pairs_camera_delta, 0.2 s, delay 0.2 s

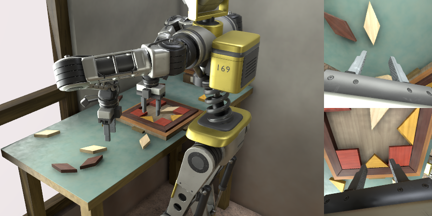R -46 13 1577, -1 90 45, 88 22 -42, 54. L -194 96 1406, -1 89 45, 18 -44 88, 54. Base. Camera 782, 1 -89 -45

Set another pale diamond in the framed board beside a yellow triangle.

R: position x=-14 y=+49 z=-85 rotation rx=-0.1 ry=-0.1 rz=+0.1 | L: position x=-76 y=+33 z=-62 rotation rx=-0.4 ry=-6.8 rz=-3.1 | base forward=+0 left=+0 turn_left=+0.0
